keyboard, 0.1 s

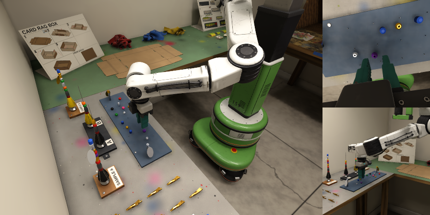R -75 563 560, -1 100 0, -54 0 84, 24. Base. Camera 1447, 0 65 76, 100 0 0

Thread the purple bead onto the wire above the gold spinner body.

> d1 f3 s1
